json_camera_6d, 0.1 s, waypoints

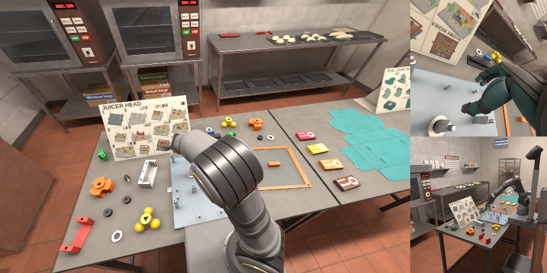R -51 80 740, 1 70 72, 37 -67 64, 52, tips 13 7 105, 18 71 105, 3 72 105. Base. Head -12 47. Camera 713, 0 -68 -73
{"arm": {"position": [-0.051, 0.080, 0.740], "rotation": [-0.929, -0.256, 0.267, 0.369, -0.670, 0.644], "gripper": 0.052, "thumb": [0.013, 0.007, 0.105], "index": [0.018, 0.071, 0.105], "middle": [0.003, 0.072, 0.105]}, "base": [0.000, 0.000, 0.000], "head": [-0.202, 0.819]}

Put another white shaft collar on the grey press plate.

{"arm": {"position": [-0.031, 0.030, 0.793], "rotation": [-0.975, -0.154, 0.161, 0.223, -0.705, 0.674], "gripper": 0.053, "thumb": [0.013, 0.006, 0.105], "index": [0.018, 0.071, 0.105], "middle": [0.003, 0.071, 0.105]}, "base": [0.000, 0.000, 0.000], "head": [-0.202, 0.819]}
